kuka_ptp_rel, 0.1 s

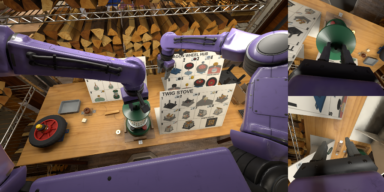R joints 119 29 46 81 -35 -82 -54, 583 -198 222, 0 0 -100, -92 -40 0, 58. L joints 138 13 61 115 -29 -73 107, 352 -8 281, 0 0 -100, -12 99 0, 34. Torso joints 831. Base. Camera 120 -10 713, 54 -8 -84, -15 -99 0

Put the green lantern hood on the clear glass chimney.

R: PTP_REL {A1 0.00, A2 -0.06, A3 0.01, A4 -0.02, A5 0.02, A6 -0.02, A7 0.04}
L: PTP_REL {A1 -0.23, A2 -0.15, A3 -0.34, A4 0.27, A5 -0.62, A6 0.71, A7 -0.01}
L: GRIP(0.0)
